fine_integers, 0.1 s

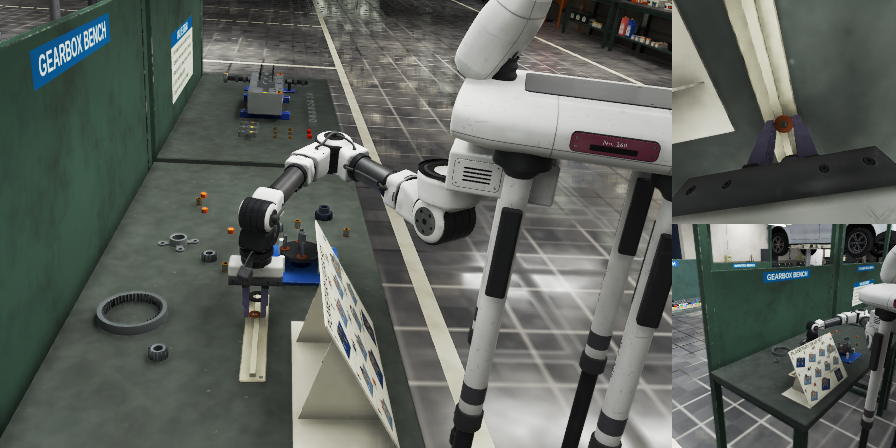R 595 160 30, 0 0 -100, 94 34 0, 24. Base. Camera 149 1295 786, 22 -89 -41, -96 -27 7
59497,15998,2961,18044,25703,3,2441,0,0,0

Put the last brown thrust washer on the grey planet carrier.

59453,15588,6561,18379,25465,3,1840,-14,10,0
